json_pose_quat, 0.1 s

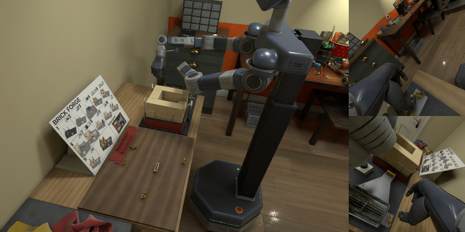R 592 -189 130, -6 0 -100, 0 100 0, 29, tips 15 17 124, 15 77 126, 6 44 74, -10 41 66, -21 39 60. L 360 -258 36, -6 -2 -100, 50 87 -5, 32, tips 15 -14 124, 15 -77 125, 7 -43 74, -10 -40 66, -21 -39 60. Base. Camera 282 1131 832, 12 -80 -59, -98 -20 8
{"right": {"position": [0.592, -0.189, 0.130], "rotation": [0.029, -0.001, -1.000, -0.001], "gripper": 0.029, "thumb": [0.015, 0.017, 0.124], "index": [0.015, 0.077, 0.126], "middle": [0.006, 0.044, 0.074], "ring": [-0.010, 0.041, 0.066], "little": [-0.021, 0.039, 0.060]}, "left": {"position": [0.360, -0.258, 0.036], "rotation": [0.027, -0.258, -0.966, 0.020], "gripper": 0.032, "thumb": [0.015, -0.014, 0.124], "index": [0.015, -0.077, 0.125], "middle": [0.007, -0.043, 0.074], "ring": [-0.010, -0.040, 0.066], "little": [-0.021, -0.039, 0.060]}, "base": [0.000, 0.000, 0.000]}

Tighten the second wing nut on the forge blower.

{"right": {"position": [0.591, -0.190, 0.130], "gripper": 0.028, "thumb": [0.014, 0.017, 0.124], "middle": [0.007, 0.044, 0.074], "little": [-0.021, 0.039, 0.059]}, "left": {"position": [0.355, -0.262, 0.036], "rotation": [0.027, -0.258, -0.965, 0.021], "gripper": 0.017, "thumb": [0.015, -0.018, 0.124], "little": [-0.021, -0.039, 0.059]}}
